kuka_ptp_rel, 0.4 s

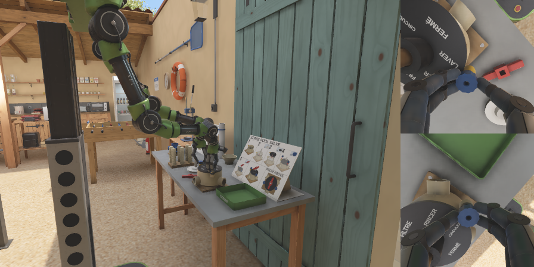R joints -13 14 71 18 -55 146, 578 -87 928, -7 -6 -100, -76 -64 10, 21, tips 0 -20 145, 12 18 146, -12 19 146. L joints -19 33 42 -19 -104 -33, 576 76 927, 5 -7 -100, -60 79 -9, 22, tips 0 21 145, 12 -18 146, -12 -18 146. Torso joints 836. Base. Camera 50 -1155 1329, 39 91 -17, 92 -39 -1

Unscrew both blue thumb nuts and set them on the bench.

R: PTP_REL {A1 2.37, A2 6.10, A3 -8.69, A4 12.83, A5 -24.11, A6 -49.58}
R: GRIP(5.7)
R: SET_thumb({thumb_x 0.0, thumb_y 7.0, thumb_z -3.4})
R: SET_index({index_x 0.0, index_y -5.0, index_z -2.0})
R: SET_middle({middle_x 0.0, middle_y -4.0, middle_z -1.5})
L: PTP_REL {A1 4.04, A2 1.04, A3 -1.72, A4 26.41, A5 -1.53, A6 45.94}
L: GRIP(6.4)
L: SET_thumb({thumb_x 0.0, thumb_y -7.4, thumb_z -4.0})
L: SET_index({index_x 0.0, index_y 5.9, index_z -2.6})
L: SET_middle({middle_x 0.0, middle_y 6.5, middle_z -2.7})
